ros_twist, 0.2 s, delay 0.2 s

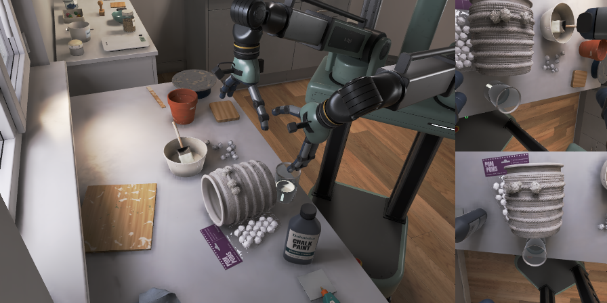R 556 -372 348, 8 5 -100, -62 -78 -8, 126, tips 0 -99 128, 12 98 132, -12 98 132. L 578 -250 321, -27 -57 -77, -54 -57 62, 126, tips 0 73 146, 12 -72 146, -12 -72 146. Camera 1303 -96 853, -72 -30 -62, -41 91 3

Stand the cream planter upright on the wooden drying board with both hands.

right_twist: {linear: {x: -0.001, y: 0.001, z: 0.002}, angular: {x: 0.00, y: 0.00, z: 0.00}}
right_gripper: {position: 0.126}
right_thumb: {thumb_x: 0.000, thumb_y: 0.000, thumb_z: 0.000}
right_index: {index_x: 0.000, index_y: 0.000, index_z: 0.000}
right_middle: {middle_x: 0.000, middle_y: 0.000, middle_z: 0.000}
left_twist: {linear: {x: 0.001, y: 0.001, z: 0.001}, angular: {x: 0.00, y: 0.00, z: 0.00}}
left_gripper: {position: 0.126}
left_thumb: {thumb_x: 0.000, thumb_y: 0.000, thumb_z: 0.000}
left_index: {index_x: 0.000, index_y: 0.000, index_z: 0.000}
left_middle: {middle_x: 0.000, middle_y: 0.000, middle_z: 0.000}
